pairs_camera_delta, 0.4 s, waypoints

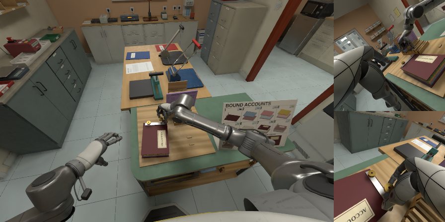R -36 53 801, -23 75 62, -58 -62 53, 11, tips 16 30 122, 18 67 124, 7 48 69, -11 46 62. L -241 177 565, 16 28 95, -32 92 -22, 104, tips 9 10 133, 25 -112 135, 6 -113 135, -11 -113 131. Base. Head -10 48. Camera 1602, 0 -67 -74

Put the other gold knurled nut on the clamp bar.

R: position x=-1 y=+10 z=+11 grip=-11 thumb thumb_x=+0 thumb_y=+4 thumb_z=-1 index index_x=+1 index_y=-4 index_z=-1 middle middle_x=+0 middle_y=+1 middle_z=-1 ring ring_x=+0 ring_y=+1 ring_z=-2 | L: position x=+0 y=+0 z=+0 rotation rx=+0.0 ry=+0.0 rz=+0.1 | base forward=+0 left=+0 turn_left=+0.0 | head pan=-0.1 tilt=+0.0
